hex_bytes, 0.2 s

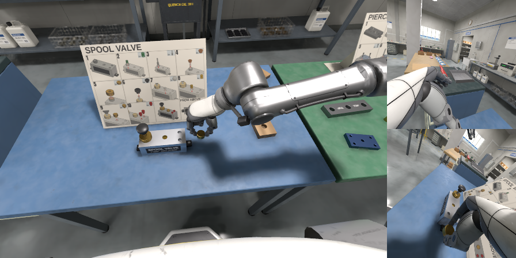R 21 482 333, 0 100 0, -100 0 10, 13, tips 15 28 134, 17 66 135, 7 48 70, -11 45 61. L -546 246 233, -14 66 74, 98 18 3, 104, tips 9 10 133, 25 -112 135, 6 -113 135, -11 -113 131. Base. Head -6 54. Camera 577, 0 81 59, 100 0 0

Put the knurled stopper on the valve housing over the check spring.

814A3479180C808992FFF80080080080080080080080D7F48008008008007FB808800800800000800800800800800800800800800800800800800800800800800
